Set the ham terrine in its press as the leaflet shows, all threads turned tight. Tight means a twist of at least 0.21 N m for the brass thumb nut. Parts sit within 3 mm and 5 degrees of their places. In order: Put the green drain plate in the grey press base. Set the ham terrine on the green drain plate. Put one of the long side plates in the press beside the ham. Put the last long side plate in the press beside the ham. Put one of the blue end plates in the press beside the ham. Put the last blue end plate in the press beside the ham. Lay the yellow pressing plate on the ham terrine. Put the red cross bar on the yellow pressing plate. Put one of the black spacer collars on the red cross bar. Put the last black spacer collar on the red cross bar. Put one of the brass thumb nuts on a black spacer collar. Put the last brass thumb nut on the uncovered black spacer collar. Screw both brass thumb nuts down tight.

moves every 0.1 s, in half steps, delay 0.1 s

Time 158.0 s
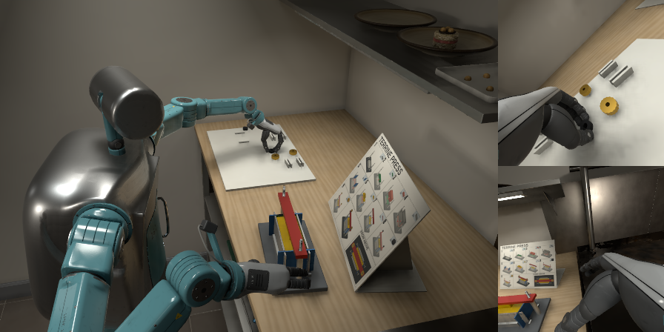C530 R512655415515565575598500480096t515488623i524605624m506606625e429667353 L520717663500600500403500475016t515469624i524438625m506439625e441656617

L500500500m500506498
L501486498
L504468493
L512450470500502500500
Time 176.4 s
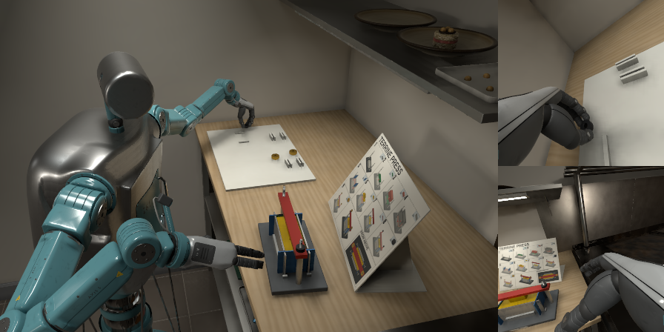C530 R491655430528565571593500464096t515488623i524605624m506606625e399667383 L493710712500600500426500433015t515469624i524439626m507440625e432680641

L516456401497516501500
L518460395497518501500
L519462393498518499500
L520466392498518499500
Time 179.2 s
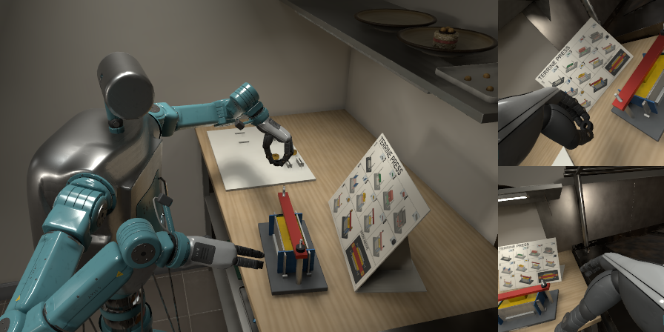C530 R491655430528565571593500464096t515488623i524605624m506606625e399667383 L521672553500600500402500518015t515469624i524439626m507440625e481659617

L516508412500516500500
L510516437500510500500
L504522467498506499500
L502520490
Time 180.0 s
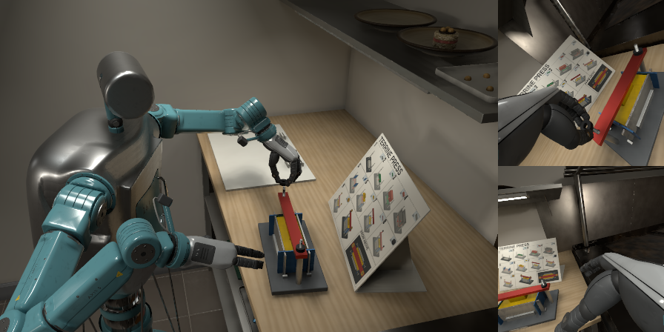C530 R491655430528565571593500464096t515488623i524605624m506606625e399667383 L524676536500600500404500528015t515469624i524439626m507440625e486661606

L504512500
L504512500
L502510501
L500510500
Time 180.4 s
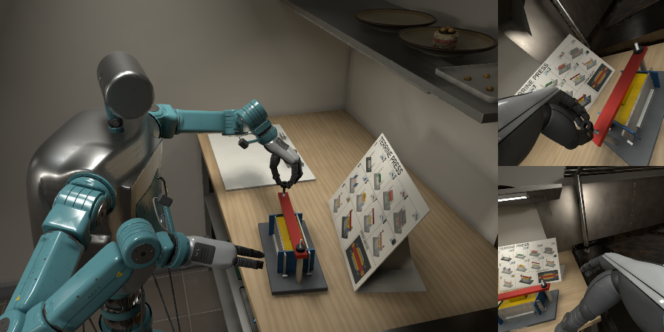C530 R491655430528565571593500464096t515488623i524605624m506606625e399667383 L525678536500600500404500528015t515469624i524439626m507440625e486663607

L500512500501500498500
hold
hold
hold
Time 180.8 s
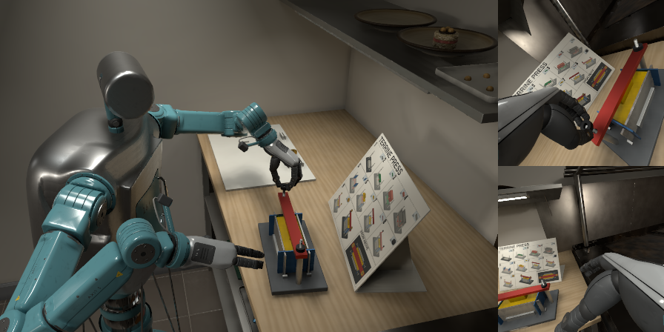C530 R491655430528565571593500464096t515488623i524605624m506606625e399667383 L525680536500600500404500528015t515469624i524439626m507440625e485664607

Le501512492
Le502532479
Le500548468
Le497554460
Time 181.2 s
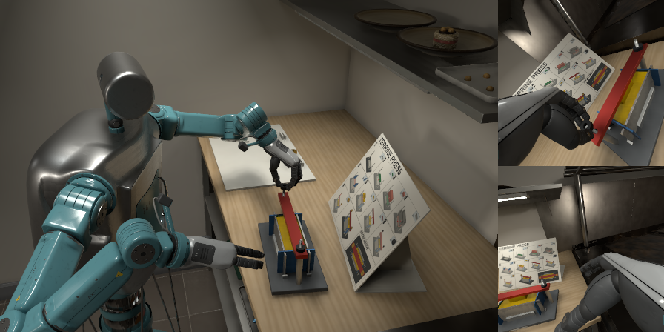C530 R491655430528565571593500464096t515488623i524605624m506606625e399667383 L525680536500600500404500528015t515470624i524439626m507440625e485669603

Le496552455
Le496542462
hold
hold
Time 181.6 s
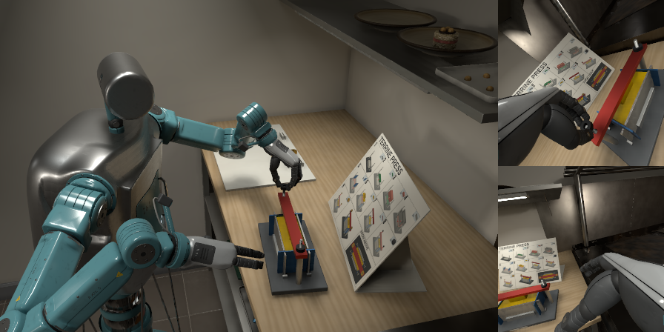C530 R491655430528565571593500464096t515488623i524605624m506606625e399667382 L525680536500600500404500528015t515470624i524439626m507440625e484678596

hold
hold
L500510500
L500522500e493504512
L500526500e493502517
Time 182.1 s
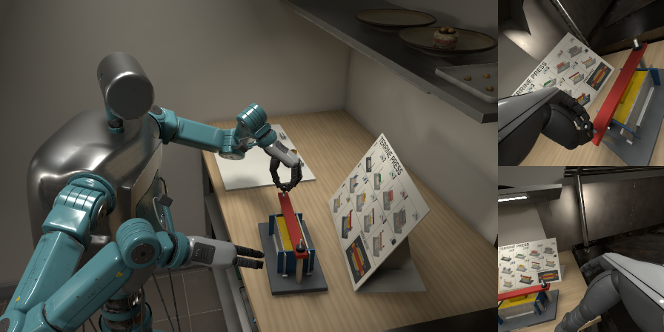C530 R491655430528565571593500464096t515488623i524605624m506606625e399667383 L525682536500600500404500528015t515470624i524439626m507440625e484678598

L500522500t501489497i499507498m499504498e493498517
L501518498t500496499i500502499m500501499e497496514
L500512500t500501500i500499500m500499500e497492512
Lt500501500i500498500m501499500e500490511
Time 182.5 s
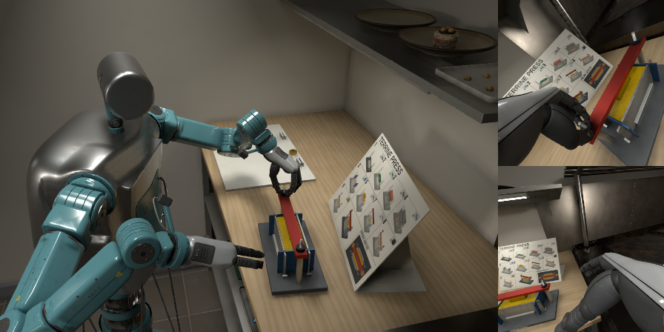C530 R491655430528565571593500464096t515488623i524605624m506606625e399667383 L525686536500600500404500528017t515471624i525438626m506439625e483678601

L500496500t500502500i499498500m500498500e503484510
L500480500t500502500i500498500m500497500e510470508
L501462503i500498500e515454510
L508446512500498500500t500507500i500491500m500492500e514438519
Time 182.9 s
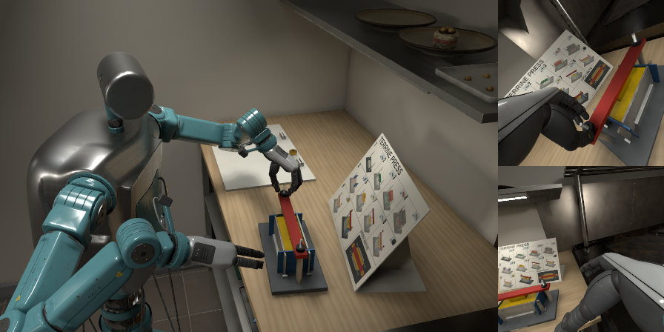C530 R491655430528565571593500464096t515488623i524605624m506606625e399667383 L525682536501600500404501528022t515473624i525436626m506436625e485672603

L512440529t500509500i499489499m500489500e507430531
L515450560500496500500t500507500e488440556
L517468591499494502500i500496500
L513484608499492502500
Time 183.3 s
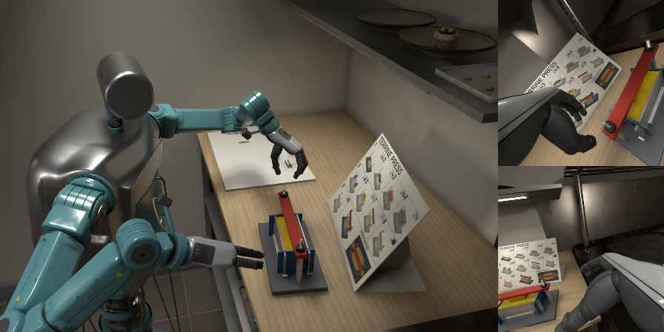C530 R491655430528564571593500464096t515488623i524605624m506606625e399667383 L528672548500600500403500525040t515481624i524425625m507425625e483660613

L507498613500492500500
L502508613500492500500
L500514612500494500500
L497518611500494500500
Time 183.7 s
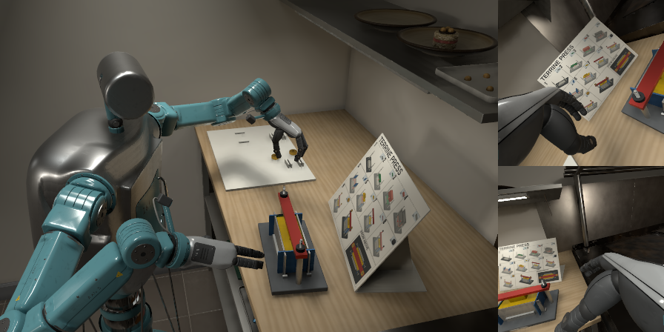C530 R491655430528564571593500464096t515488623i524605624m506606625e399667383 L529673572500600499402500520041t515481624i524425625m507425625e469660630

L495522610500492500500
L494526607502492501500
L494528607502492501500
L494530607500492500500
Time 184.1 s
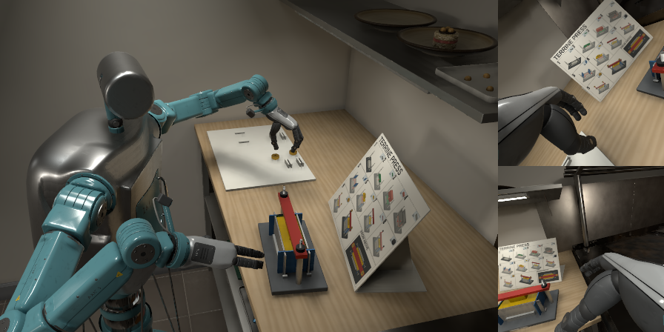C530 R491655430528564571593500464096t515488623i524605624m506606625e399667383 L528678595500600500401500514041t515481624i524425625m507425625e452657642

L492532607500492500500
L490536606500492500500
L490538606500494500500
L491540604500494500500
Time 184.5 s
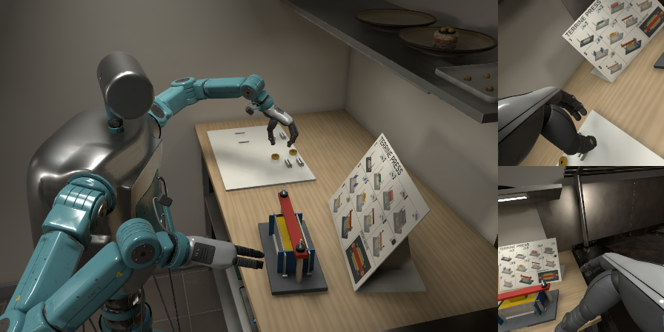C530 R491655430528564571593500464096t515488623i524605624m506606625e399667383 L526685618500600500400500509041t515481624i524425625m507425625e435646649

L491542602500492500500
L492548600501492498500
L492552596501494498500
L491552581502494501500
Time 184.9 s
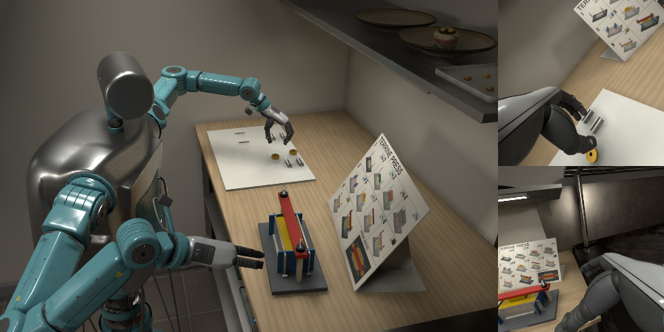C530 R491655430528564571593500464096t515488623i524605624m506606625e399667383 L524695639500600500400500504041t515481624i524425625m507425625e429639649

L494550562
L496544537500498500500
L498532514500498500500
L499518502
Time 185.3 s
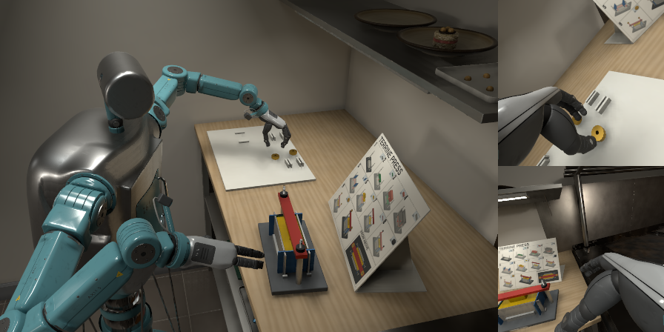C530 R491655430528565571593500464096t515488623i524605624m506606625e399667383 L523704648500600500400500502041t515481624i524425625m507425625e429640649

L500506500
hold
hold
L503516499
L503534499
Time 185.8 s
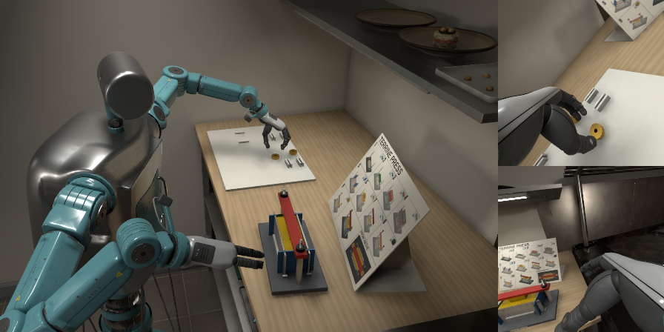C530 R491655430528565571593500464096t515488623i524605624m506606625e399667383 L523705648500600500400500502041t515481624i524425625m507425625e429641649

L502542501
L502536501
L500528500
L500522500t500496500i500503500m500502500
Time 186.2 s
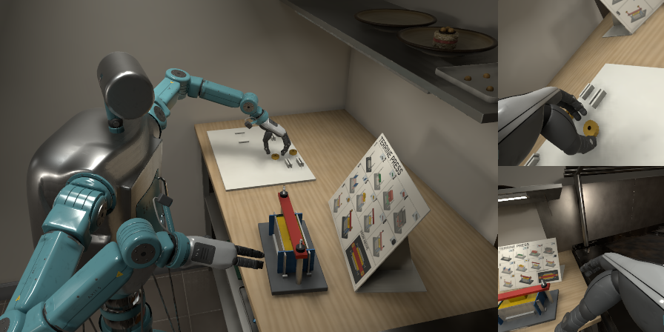C530 R491655430528565571593500464096t515488623i524605624m506606625e399667383 L524713648500600500400500502041t515481624i524425625m507425625e431643649

L500516500t500494500i500505500m500504500
L500510500i500506500m500504500
L500506500t500496500i500506500m500504500
Lt500496500i500506500m500504500
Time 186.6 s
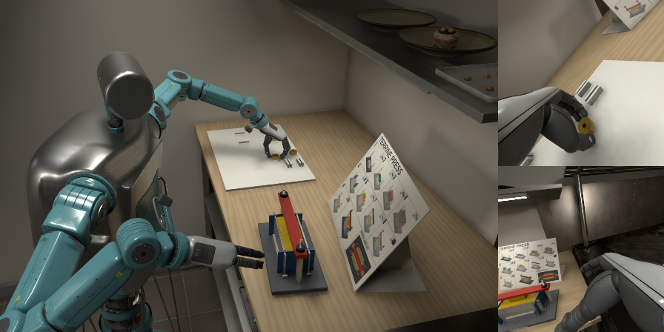C530 R491655430528565571593500464096t515488623i524605624m506606625e399667383 L524716648500600500400500502031t515476624i524431626m506429625e432644649

Li500506500m500504500
Lt500501500i499501500m500504500
Lm500501500
Lt501493499i499504499m500501500
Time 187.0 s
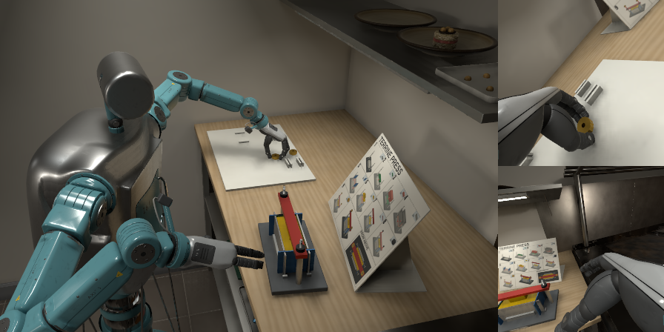C530 R491655430528565571593500464096t515488623i524605624m506606625e399667383 L524716648500600500400500502028t514476625i524434626m506433625e432645649

Lt502486497i499507498m500503499
hold
L500496500t501488497i499508498m500505498
L501484498
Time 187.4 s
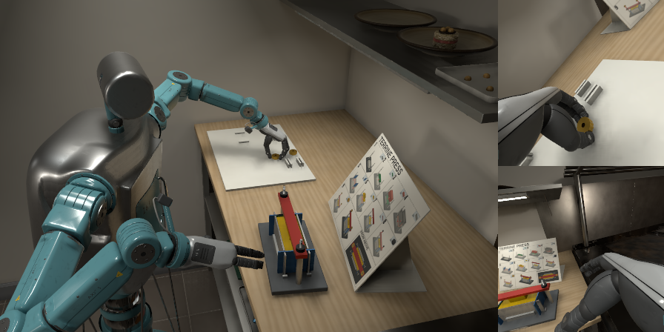C530 R491655430528565571593500464096t515488623i524605624m506606625e399667383 L524716648500600500400500502025t515474624i524434626m507433625e432644649

L503466493t501488497
L511450472500504500500
L521440448500508500500t501487497i499508498
L525442426500510500500t502485497i499509498m499506498
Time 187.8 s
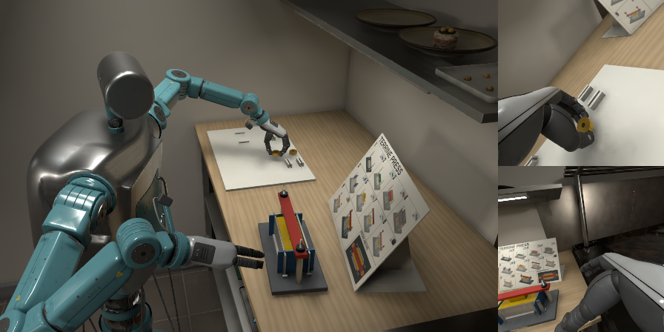C530 R491655430528565571593500464096t515488623i524605624m506606625e399667383 L525709644500600500400500504025t514474624i524435626m507433625e432644649

L527448412500512500500t502484496
L528452403500512500500
L527458401500512500500i498510497
L525462400500514500500
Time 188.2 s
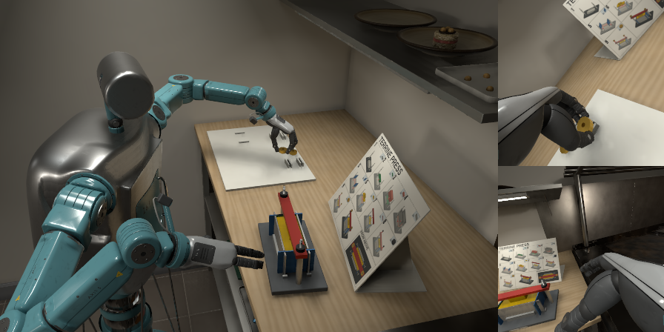C530 R491655430528565571593500464096t515488623i524605624m506606625e399667383 L531698625500600500401500512024t514473624i525435626m506433625e439651648

L522464397500514500500e556540477
L520466396498514499500e561534473
L519468393498514499500e565530468
L516472395500514500500
